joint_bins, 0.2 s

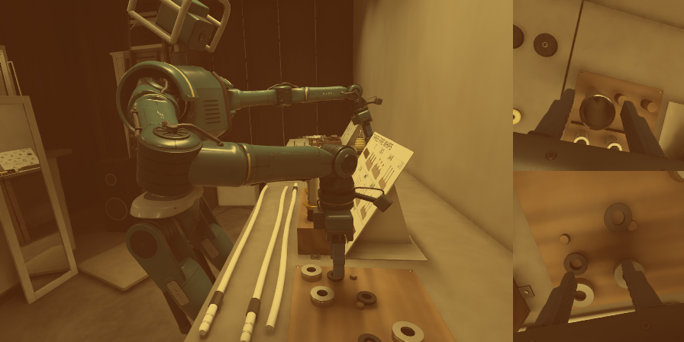R joints 58 60 -72 100 -107 82 38, 443 -314 64, 0 1 -100, 1 -100 -1, 54. L joints 91 44 -92 42 -87 70 -2, 654 460 205, 33 -1 -94, 0 -100 1, 56. Torso joints 415. Base. Camera 394 -874 388, -18 96 -23, 98 16 -7

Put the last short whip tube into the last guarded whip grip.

128 128 128 128 128 128 128 126 128 128 128 127 128 128 128 129 128 128 128 128
